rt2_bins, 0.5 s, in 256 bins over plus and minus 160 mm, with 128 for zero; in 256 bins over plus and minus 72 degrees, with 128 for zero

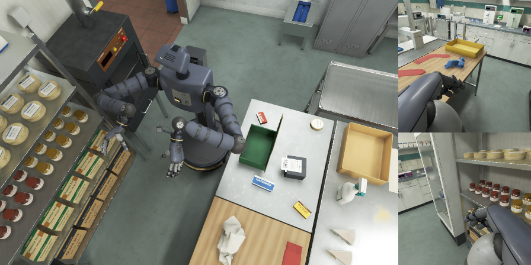R 597 -128 394, 63 35 -69, 62 -76 18, 93, tips 15 -7 125, 21 101 125, 4 101 125, -12 101 122, -28 100 105. L 570 150 391, 53 -40 -74, -69 -72 -11, 93, tips 15 7 125, 21 -101 125, 4 -101 125, -12 -102 122, -28 -99 105. Base. Camera 794 556 1483, -37 -27 -89, -40 91 -11

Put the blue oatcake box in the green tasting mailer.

0 128 127 128 128 128 128 8 128 128 128 128 128 128 128 128 128 128 128 128 128 128 128 128 128 128 128 128 128 8 128 128 128 128 128 128 128 128 128 128 128 128 128 128 128 140 128 129
